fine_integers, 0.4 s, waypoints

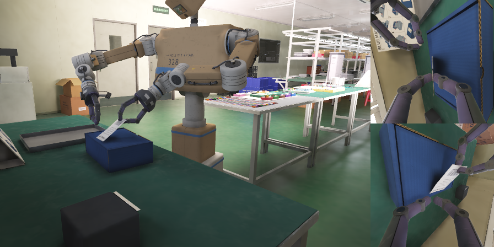R 523 -129 939, 32 64 -70, 22 67 71, 3, tips 0 -10 146, 0 10 146. L 489 -27 947, 71 -40 -58, -51 29 -81, 0, tips 0 7 144, 0 -5 144. Base. Camera 1168 696 1159, -82 -53 -23, -55 84 1
52294,-12947,93869,4799,26700,10865,334,0,-1027,14577,0,966,14638,48921,-2673,94681,-12313,21138,-10901,0,0,742,14372,0,-470,14444,0,0,0

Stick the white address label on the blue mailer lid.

52289,-12937,93871,4797,26699,10866,344,0,-1046,14585,0,953,14615,47762,-2229,91477,-12845,22024,-9770,0,0,-141,13954,0,719,13897,-9,-2,-1
